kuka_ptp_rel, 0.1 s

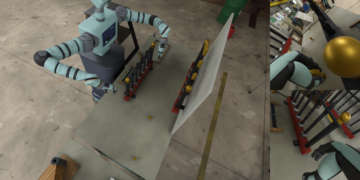R joints 98 123 -111 128 119 -40 -13, 351 -392 139, 0 0 -100, 83 56 0, 41, tips 13 13 105, 20 66 105, 6 66 105. L joints 70 49 -44 95 112 -85 11, 524 90 180, 0 0 -100, -38 93 0, 8, tips 13 -27 104, 20 -49 105, 4 -48 106. Torso joints 265. Base. Camera 744 -801 1015, -23 49 -84, 88 48 4

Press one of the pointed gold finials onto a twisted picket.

R: GRIP(40.7)
L: PTP_REL {A1 3.63, A2 0.35, A3 -1.23, A4 1.73, A5 -0.73, A6 -0.66, A7 7.97}
L: GRIP(0.0)
